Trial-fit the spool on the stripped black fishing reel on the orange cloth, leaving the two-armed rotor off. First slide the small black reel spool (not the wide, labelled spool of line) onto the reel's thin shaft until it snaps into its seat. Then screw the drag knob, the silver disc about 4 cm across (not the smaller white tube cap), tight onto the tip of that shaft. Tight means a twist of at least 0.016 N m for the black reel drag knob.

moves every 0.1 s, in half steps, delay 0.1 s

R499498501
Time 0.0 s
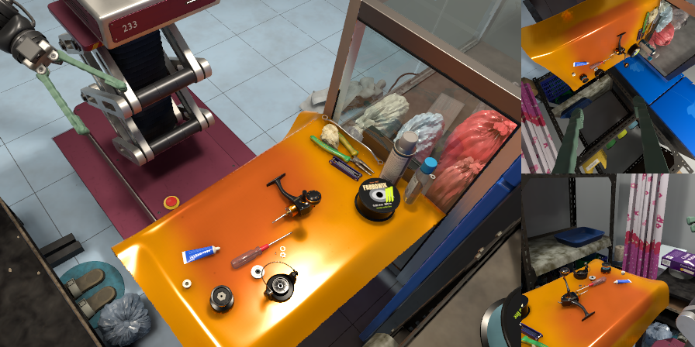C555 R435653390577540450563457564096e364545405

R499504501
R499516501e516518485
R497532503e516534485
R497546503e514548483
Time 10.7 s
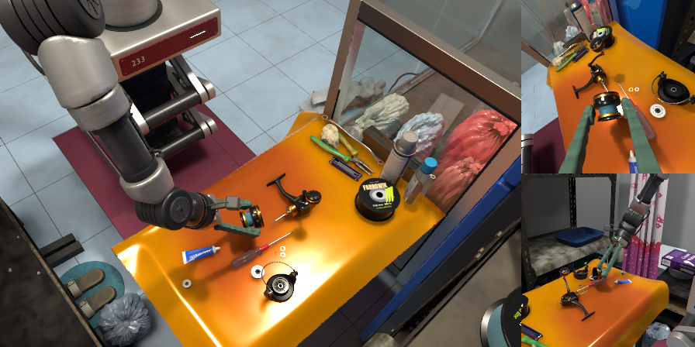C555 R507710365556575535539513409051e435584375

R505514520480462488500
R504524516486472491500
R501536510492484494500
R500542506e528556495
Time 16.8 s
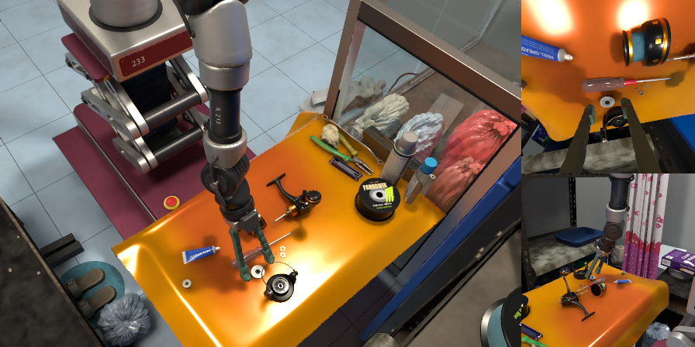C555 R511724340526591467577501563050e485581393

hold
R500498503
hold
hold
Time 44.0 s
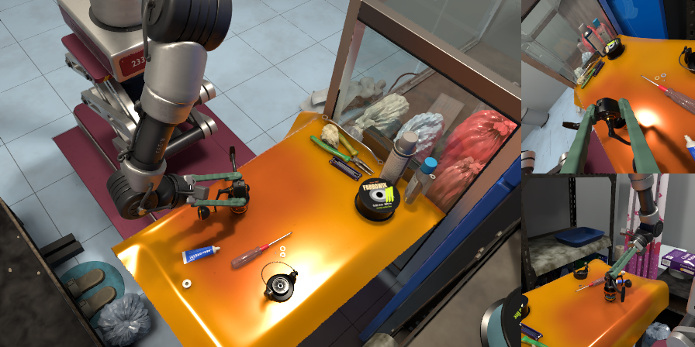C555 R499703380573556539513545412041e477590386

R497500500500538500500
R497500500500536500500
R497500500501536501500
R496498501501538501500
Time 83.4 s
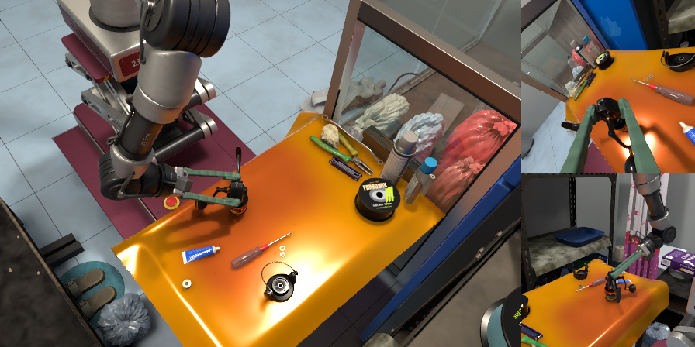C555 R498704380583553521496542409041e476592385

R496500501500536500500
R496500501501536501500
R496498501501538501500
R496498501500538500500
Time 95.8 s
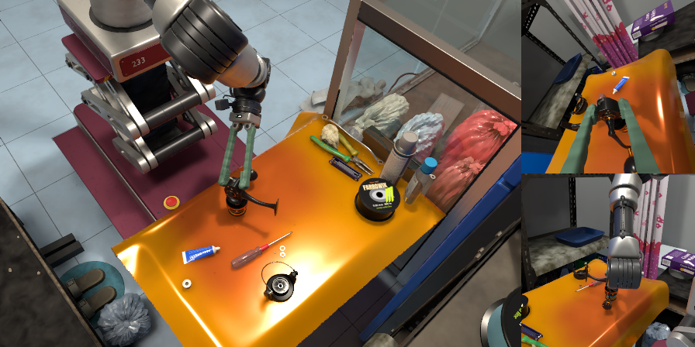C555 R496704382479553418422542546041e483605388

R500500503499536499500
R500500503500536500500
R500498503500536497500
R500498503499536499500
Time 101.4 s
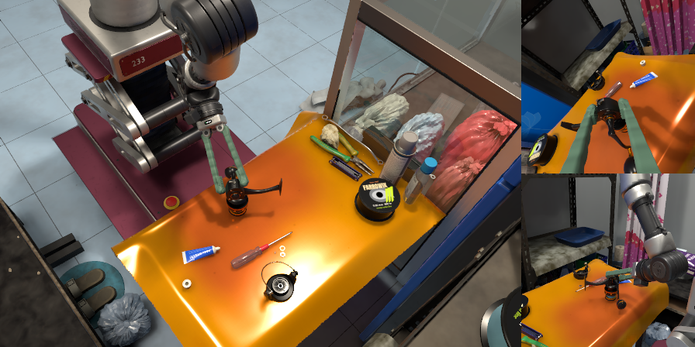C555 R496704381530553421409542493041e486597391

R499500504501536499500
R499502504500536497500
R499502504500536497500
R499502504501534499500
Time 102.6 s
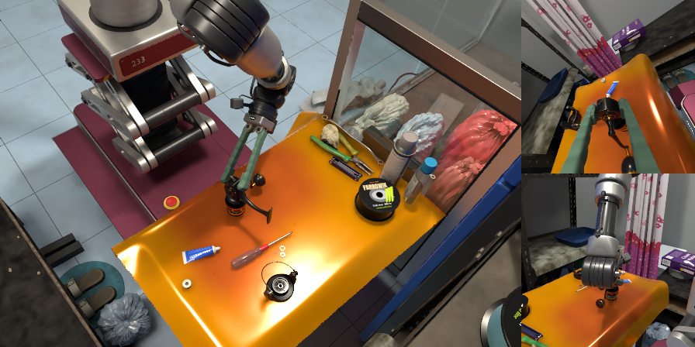C555 R496704383462553424434541562041e491599394

R500500500500534497500
R500500500499534499500
R500500500497534497500
R500502500497534497500
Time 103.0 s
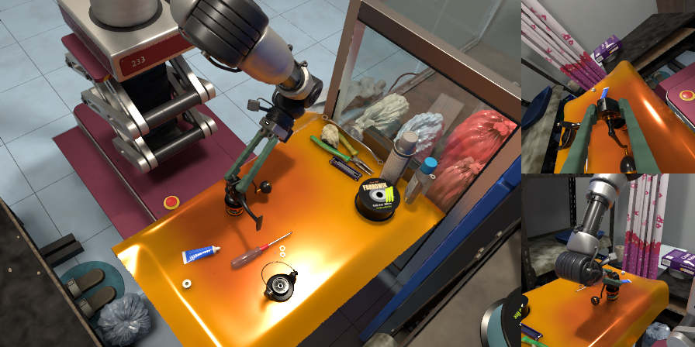C555 R496704384440553440456541580041e491602393

R501500499499534499500
R501500499499534499500
R499500499497526497500
R497500497497512497500
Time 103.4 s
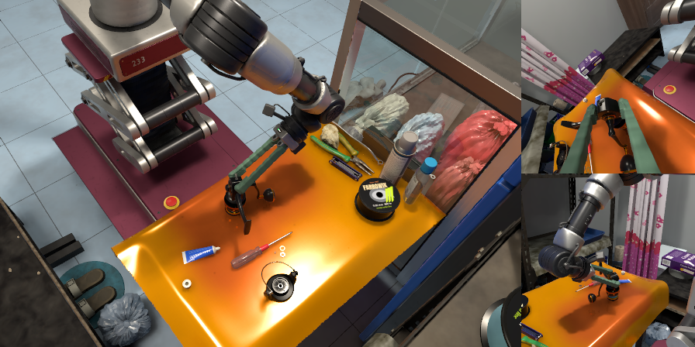C555 R497704384428553456477541588041e490605393

hold
hold
R499476496e514484511
R500454497494502497500e513460513
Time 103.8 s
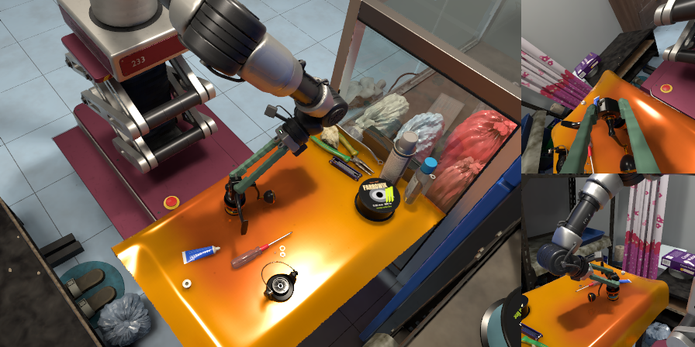C555 R497702384427553457478541588041e491602393

R506458500487512493500
R511478500480520488500
R516490502476524487500
R516494504475524486500
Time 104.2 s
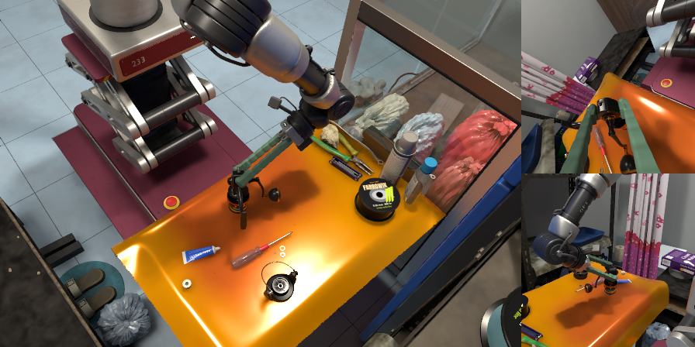C555 R499697384426554459490552585041e491597394

R516498504476522484500
R516498504476522484500
R516498504476524484500
R517498503476524484500
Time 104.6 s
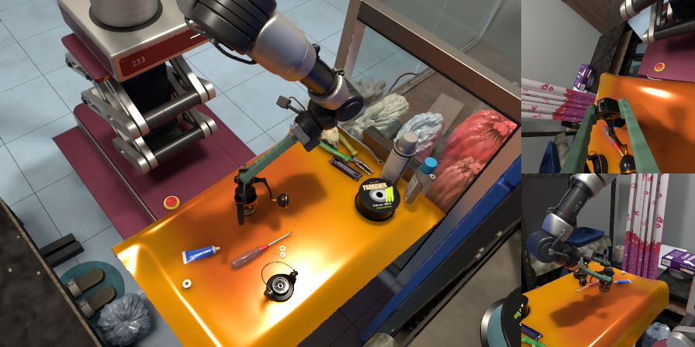C555 R503697384426555463512566574041e493597396

R516498504476524484500
R516496504476522484500
R517496503476522484500e508520506
R517498503476524484500
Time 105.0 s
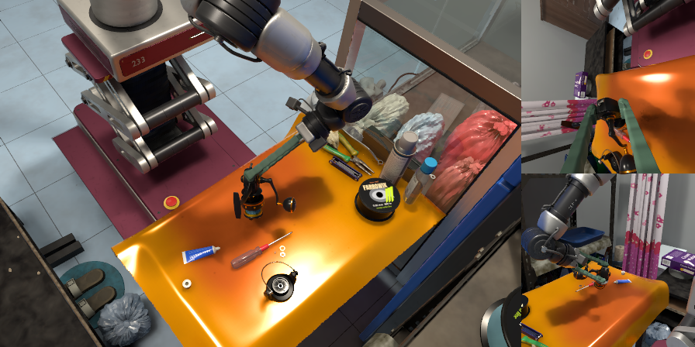C555 R507697385426558466535576555041e495597398

R514500503478524483500
R516498504476524484500
R517496503476524484500
R516498504476524484500
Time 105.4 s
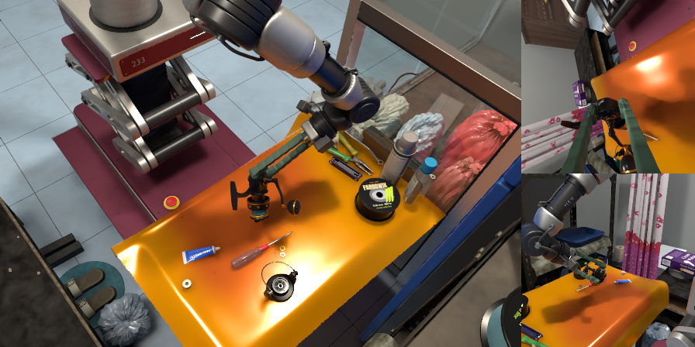C555 R511697385427562470553578533041e496596399

R516496504476524484500
R517498503476524484500
R518500504476524484500
R516502504476522484500
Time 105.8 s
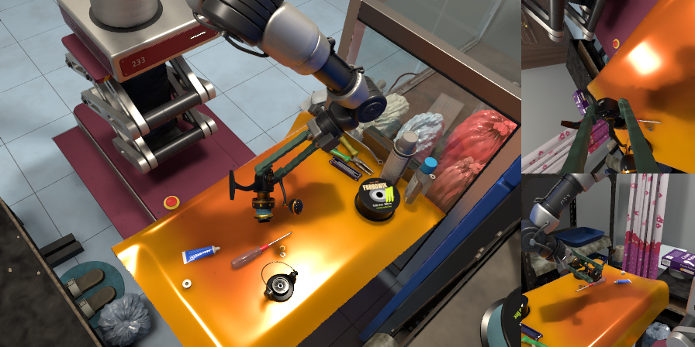C555 R515698386429565473566575508041e497595400

R517504503475522483500
R517508503476524484500
R516510504476524484500e508534503
R516512504476524484500e508536503
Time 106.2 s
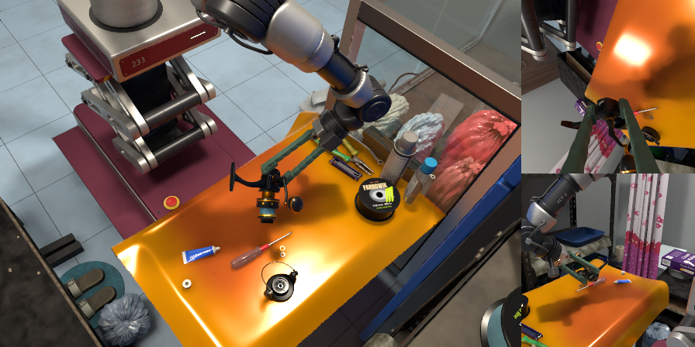C555 R519700386432569473573566483041e498596401

R517512503476524484500e513528510
R517514503476524484500e517526514
R517512503476524484500
R517512503476524484500
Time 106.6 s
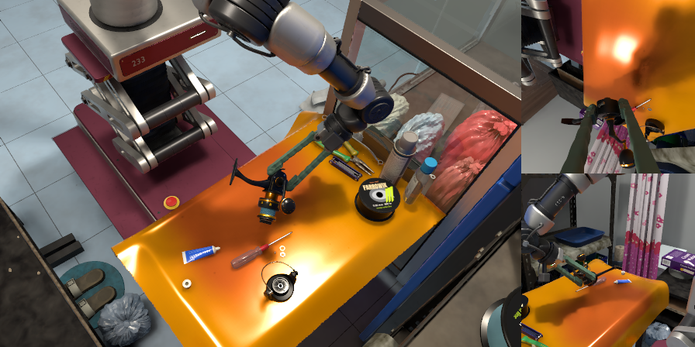C555 R522703386435571473575553461041e499597402

R516512504476524484500
R516514504476522484500
R517512503476522484500
R517512503476524484500
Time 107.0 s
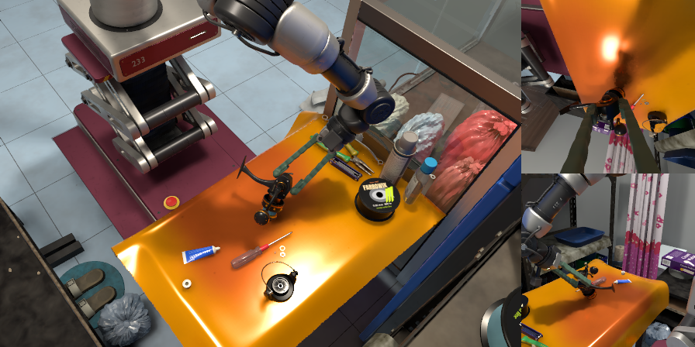C555 R527707387440575472571533437040e502598404

R516512502476524484500
R517512503476524484500
R518512504476524484500
R516514502478524483490
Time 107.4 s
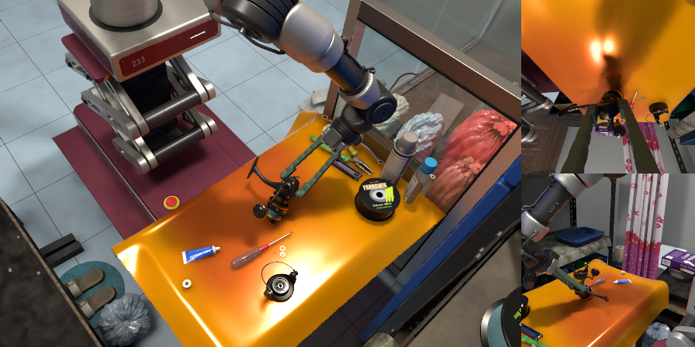C555 R531710387442576469559513420038e505599407

R514516500478522483500
R513516502479522484490
R514518503479522484490
R511522503480520486490e532524541
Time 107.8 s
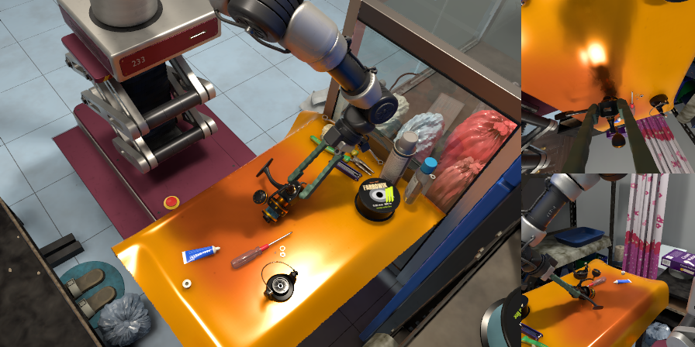C555 R534713387446577467546495412035e507601409

R506526500486512491500e535526547
R504528501e522540531
R500526500499502499500e511548514
R496524501
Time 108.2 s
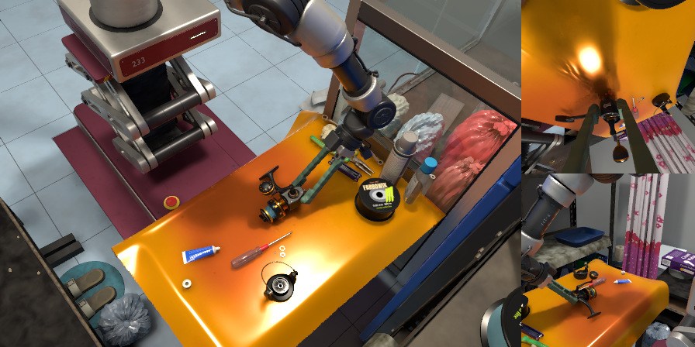C555 R536720387447577465539485409034e513604417

R496514501
hold
hold
hold
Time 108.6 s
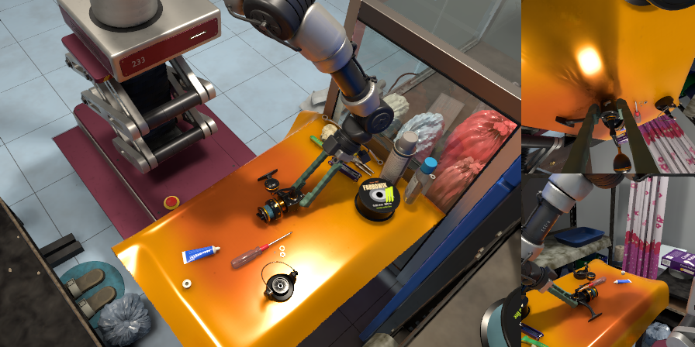C555 R536722387447577465539485409033e513605418

hold
R499500501
R499502501
R497502503
R497502503
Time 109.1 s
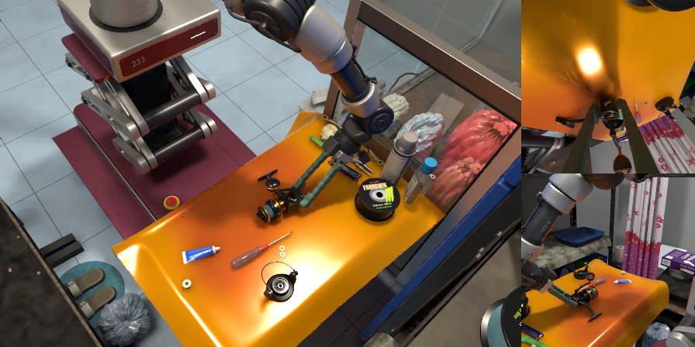C555 R536723387447577465539485409033e513606418

R497496503
hold
hold
R499496501
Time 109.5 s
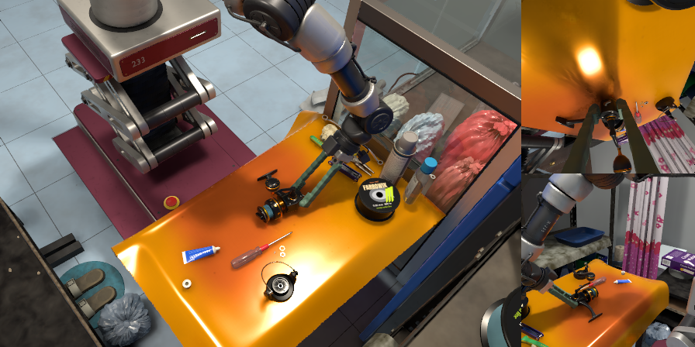C555 R536723387447577465539485409033e513606418

hold
hold
R499498501500500500527
hold
hold
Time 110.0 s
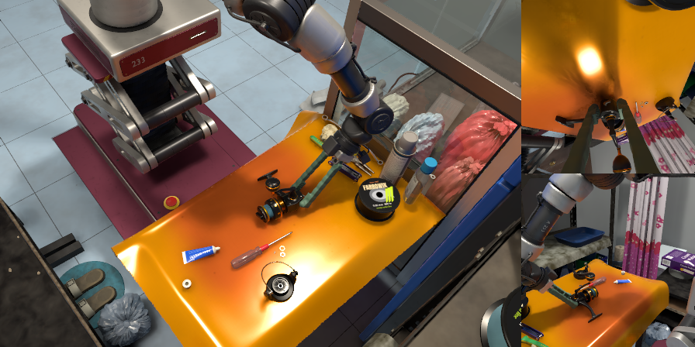C555 R536723387447577465539485409055e513606417

hold
R500494503
R503476506
R508458509
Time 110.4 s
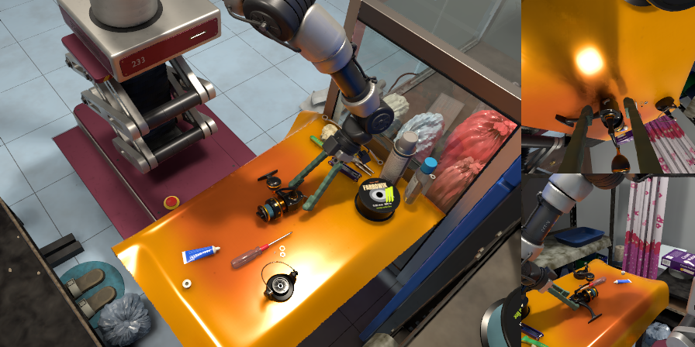C555 R537721387447577465539485409060e513604418

R508448511
R504444510
R496430510e499460507
R487418513500502500500e497444511
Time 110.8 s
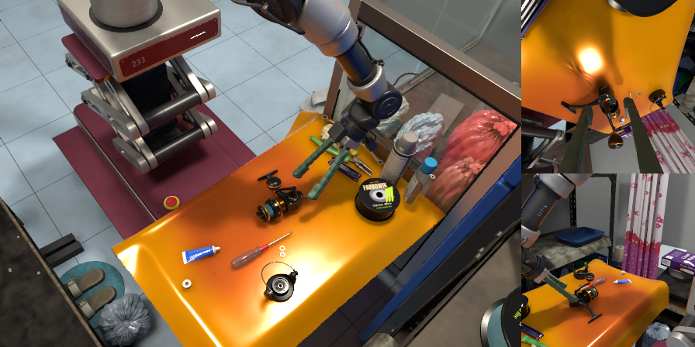C555 R537709389447577465539485409060e512593419

R484416513e491446506
R484424510e490456504
R486442508e492476500
R491464508
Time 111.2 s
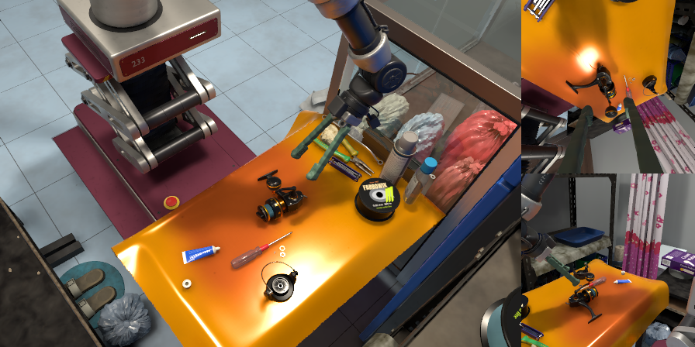C555 R535693391448578465538485409060e509577421

R494482503
R499492501500500500500
R499498501
hold
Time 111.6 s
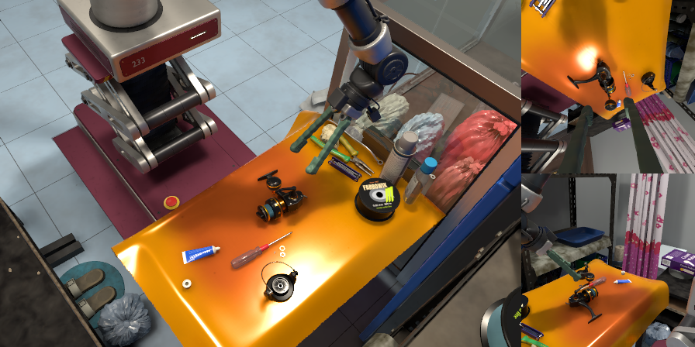C555 R534691392447577465538485409060e509575421

hold
hold
hold
hold
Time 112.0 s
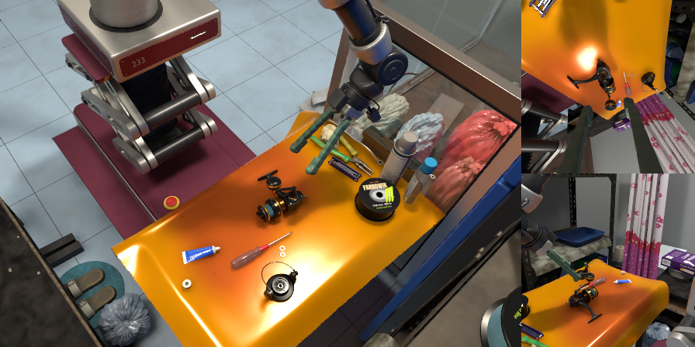C555 R534691392447577465538485409060e509575421

hold
hold
hold
hold
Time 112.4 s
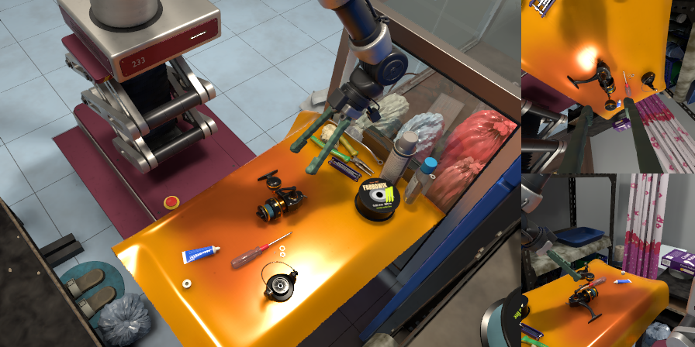C555 R534691392447577465538485409060e509575421

done
